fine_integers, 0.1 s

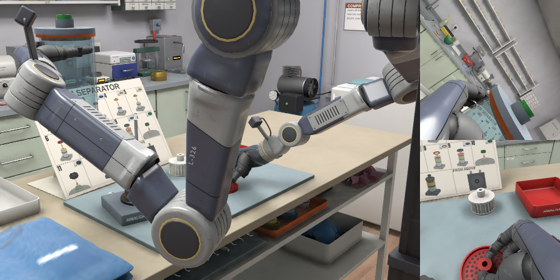R 543 -285 34, 26 59 -77, 91 -41 0, 7, tips 15 31 124, 16 61 125, 6 45 63, -10 42 56, -22 41 51. L 559 174 426, 34 -93 12, -94 -34 0, 94, tips 14 7 124, 20 -101 125, 4 -102 126, -13 -102 122, -28 -103 103. Base. Camera -280 663 515, 65 -70 -28, -73 -68 0
54324,-28508,3355,-22190,-14381,-8083,682,1524,3138,12420,1596,6147,12474,642,4492,6304,-1037,4247,5600,-2167,4150,5089,55861,17382,42620,13606,-9525,15307,9386,1411,722,12435,2023,-10111,12546,372,-10217,12576,-1290,-10183,12167,-2797,-10324,10285,0,0,0

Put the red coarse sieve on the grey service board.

54349,-28622,3173,-22187,-14375,-8073,0,1624,4238,12120,1696,5247,12174,640,4499,6303,-1059,4280,5581,-2121,4147,5082,55913,17321,42683,13593,-9517,15314,7929,1623,-3003,12634,2030,-8213,12840,474,-9004,12625,-1288,-9640,12267,-2762,-10376,10269,-6,-4,-1
